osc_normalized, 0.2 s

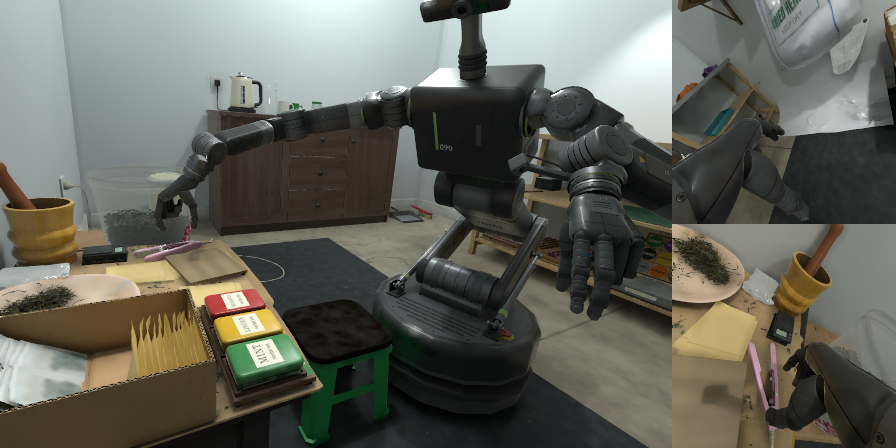R 672 -523 76, -6 12 -99, 83 -55 -12, 41, tips 15 8 125, 15 85 125, 6 44 74, -10 40 66, -21 39 60. L 556 348 185, 16 6 -98, -93 -33 -18, 96, tips 14 13 123, 24 -106 124, 6 -106 126, -10 -40 66, -22 -40 59. Base. Camera 1096 387 379, -73 -62 -28, -66 75 8

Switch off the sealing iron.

[-0.012, 0.004, 0.006, -0.003, 0.064, 0.201, 0.14, 0.000, 0.000, 0.000, 0.000, 0.000, 0.000, 0.000, 0.000, 0.000, 0.000, 0.000, 0.000, 0.000, 0.000, 0.000, 0.000, 0.000, 0.000, 0.000, 0.000, 0.000, -1.00, 0.000, 0.000, 0.000, 0.000, 0.000, 0.000, 0.000, 0.000, 0.000, 0.000, 0.000, 0.000, 0.000, 0.000, 0.000, 0.000, 0.000, 0.000]
